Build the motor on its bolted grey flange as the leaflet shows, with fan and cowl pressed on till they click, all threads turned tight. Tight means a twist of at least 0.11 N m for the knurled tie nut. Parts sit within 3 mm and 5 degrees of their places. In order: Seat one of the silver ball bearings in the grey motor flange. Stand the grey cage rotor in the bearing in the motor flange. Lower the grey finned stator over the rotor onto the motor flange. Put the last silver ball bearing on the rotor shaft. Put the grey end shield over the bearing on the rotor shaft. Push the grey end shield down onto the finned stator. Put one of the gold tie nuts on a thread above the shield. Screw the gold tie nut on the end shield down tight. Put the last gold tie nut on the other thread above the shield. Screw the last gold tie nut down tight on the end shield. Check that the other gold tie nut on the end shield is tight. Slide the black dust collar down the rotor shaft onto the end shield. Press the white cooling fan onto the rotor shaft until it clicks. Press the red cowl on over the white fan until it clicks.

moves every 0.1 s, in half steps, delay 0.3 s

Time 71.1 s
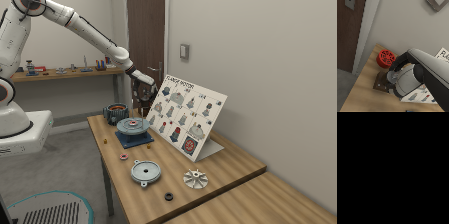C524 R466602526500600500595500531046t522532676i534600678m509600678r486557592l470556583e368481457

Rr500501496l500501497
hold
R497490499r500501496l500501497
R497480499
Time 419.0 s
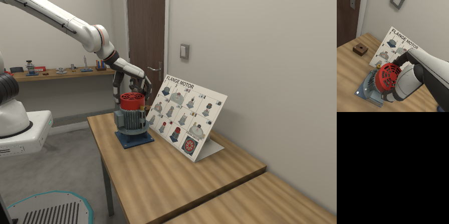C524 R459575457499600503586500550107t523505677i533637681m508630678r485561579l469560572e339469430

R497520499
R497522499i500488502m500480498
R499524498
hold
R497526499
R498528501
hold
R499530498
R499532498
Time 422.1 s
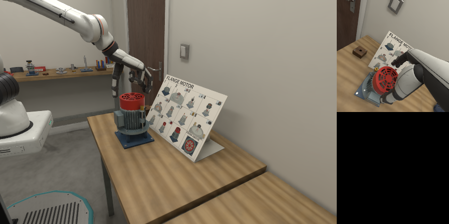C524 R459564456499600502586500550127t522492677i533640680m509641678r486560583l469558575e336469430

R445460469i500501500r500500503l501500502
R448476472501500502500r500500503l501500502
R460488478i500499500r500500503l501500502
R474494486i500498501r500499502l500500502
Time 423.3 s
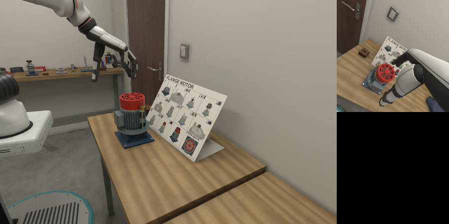C524 R444547448499600503586500550131t521489677i533641679m509644678r486557594l470555584e316471431

hold
hold
hold
hold
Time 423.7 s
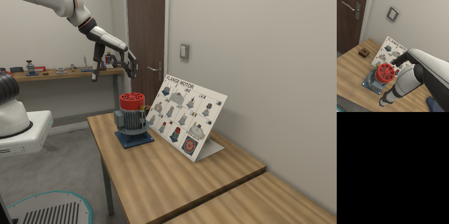C524 R444547448499600503586500550131t521489677i533641679m509644678r486557594l470555584e316471431

hold
hold
hold
hold
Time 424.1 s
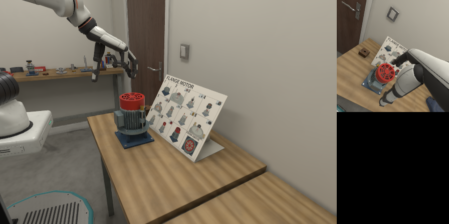C524 R444547448499600503586500550131t521489677i533641679m509644678r486557594l470555584e316471431

done
